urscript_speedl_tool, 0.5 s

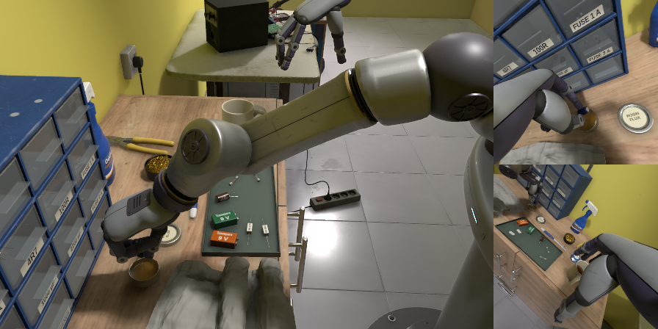R 140 326 840, 0 100 0, -98 0 -18, 106, tips 16 -12 136, 28 115 137, 6 116 138, -18 116 134. L -172 507 468, -5 99 9, 98 3 17, 0, tips 17 -38 136, 23 -62 137, 5 -34 91, -11 -27 76. Camera 565, 0 58 82, 100 0 0

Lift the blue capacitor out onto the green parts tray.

speedl(in_tool([0.000, 0.000, 0.000, 0.00, 0.00, 0.00]), a=5) # right
rq_move(0) # right
set_thumb([0.000, 0.000, 0.000]) # right
set_index([0.000, 0.000, 0.000]) # right
set_middle([0.000, 0.000, 0.000]) # right
set_ring([0.000, 0.000, 0.000]) # right
speedl(in_tool([0.000, -0.001, -0.011, 0.00, 0.00, 0.00]), a=5) # left
rq_move(254) # left
set_thumb([0.000, 0.000, 0.000]) # left
set_index([0.002, -0.001, 0.001]) # left
set_middle([0.000, 0.001, -0.008]) # left
set_ring([0.000, -0.002, -0.004]) # left
